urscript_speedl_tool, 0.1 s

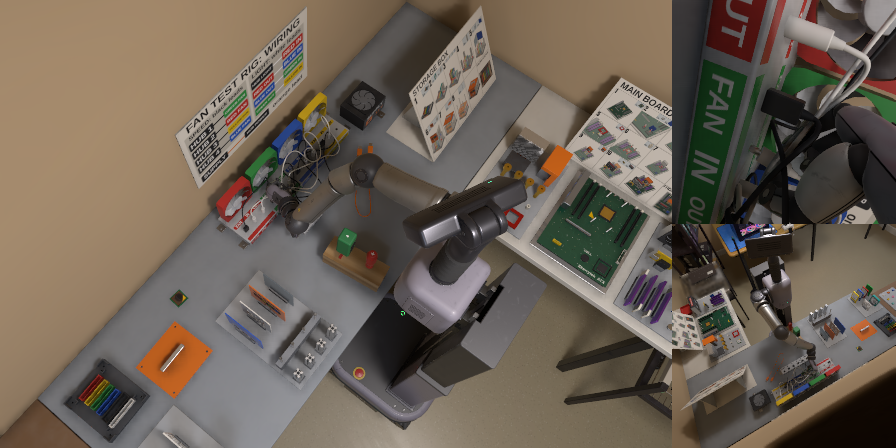R -97 1592 752, 23 55 81, -94 -8 32, 1, tips 14 29 90, 16 47 91, 5 38 53, -8 36 46. Base. Camera 2443, 4 93 36, 100 -5 0

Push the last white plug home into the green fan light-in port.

speedl(in_tool([0.003, 0.009, 0.004, 0.00, 0.00, 0.00]), a=5)
rq_move(255)
set_thumb([0.000, 0.000, 0.000])
set_index([0.000, 0.000, 0.000])
set_middle([0.000, 0.000, 0.000])
set_ring([0.000, 0.000, 0.000])
set_base([0.000, 0.000, 0.00])
